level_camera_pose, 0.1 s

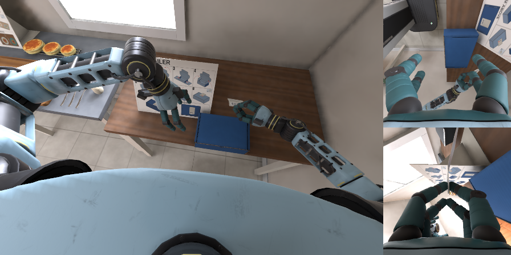R 206 545 342, -75 25 61, -8 89 -46, 0, tips 19 -4 130, 19 7 131, -19 4 131, -19 -7 131. L -37 428 243, 33 94 -6, 17 0 99, 90, tips 19 53 132, 19 -53 131, -19 -53 131, -19 53 131. Base. Head 6 66. Camera 1520, 0 91 41, 100 0 0
R551636336425525561492589454000t500500500i500500500m500500500r500500500 L491607311533594494517500599090t500500500i500500500m500500500r500500500 B500500500 E500500

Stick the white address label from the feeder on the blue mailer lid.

R551636336425525561493588454000t500507497i500489495m500488494r500513494 Lt500500499 B474493499
